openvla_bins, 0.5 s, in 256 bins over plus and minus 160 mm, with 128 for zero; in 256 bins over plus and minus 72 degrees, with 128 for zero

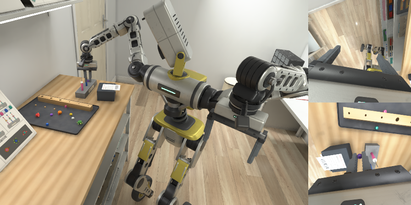R -406 -139 1311, -10 85 51, -99 -2 -17, 14. L 193 116 559, -10 85 52, -81 -37 46, 110. Base. Camera 742, 10 -85 -52

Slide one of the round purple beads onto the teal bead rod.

117 67 188 128 129 128 24 128 128 128 128 128 128 255 128 128 128
